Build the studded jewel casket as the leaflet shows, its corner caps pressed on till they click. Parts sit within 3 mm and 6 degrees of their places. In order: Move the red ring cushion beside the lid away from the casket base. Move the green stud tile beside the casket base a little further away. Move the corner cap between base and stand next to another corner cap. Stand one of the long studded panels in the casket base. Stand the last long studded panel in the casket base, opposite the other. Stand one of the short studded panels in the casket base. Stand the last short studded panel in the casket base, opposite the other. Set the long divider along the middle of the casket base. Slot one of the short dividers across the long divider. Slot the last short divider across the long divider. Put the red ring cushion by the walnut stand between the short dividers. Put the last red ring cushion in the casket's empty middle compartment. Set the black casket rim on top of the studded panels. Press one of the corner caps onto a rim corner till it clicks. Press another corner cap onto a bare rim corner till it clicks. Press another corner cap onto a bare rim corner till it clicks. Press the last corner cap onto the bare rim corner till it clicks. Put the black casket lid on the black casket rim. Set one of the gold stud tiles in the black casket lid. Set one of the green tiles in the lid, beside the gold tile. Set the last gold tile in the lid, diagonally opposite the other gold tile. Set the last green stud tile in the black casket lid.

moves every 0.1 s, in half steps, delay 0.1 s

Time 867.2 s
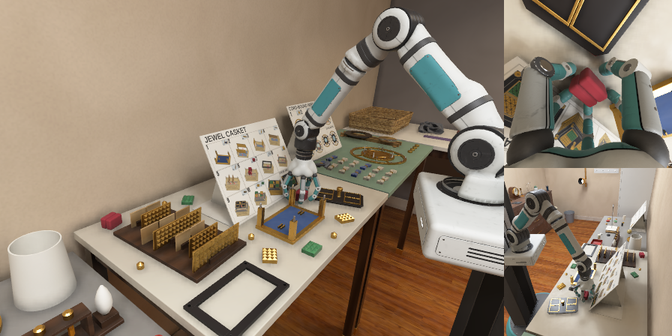C520 R548627516500600500437500422069t500457647i540487646m525535647r475534646l462488646e590486466

hold
hold
hold
R501484498l499500500
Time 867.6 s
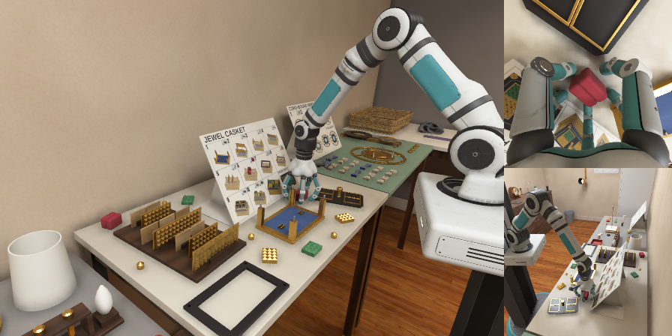C520 R548627516500600501437500422069t500458647i540487646m525534647r475534646l457486647e590486466

R501464498500502500500
R501432494500504500500l503501500
R501406482500510500500t500499500i501499501m500501500
R499400452500524500500
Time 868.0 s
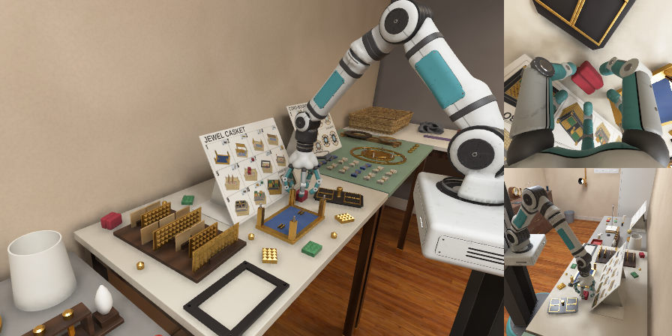C520 R548614514500600501434500425069t500457647i540487646m525534647r475534646l458486647e595479459

R499410422500542500500i501500500
R498440396498556499500
R497468380498566499500
R498488371497570501500
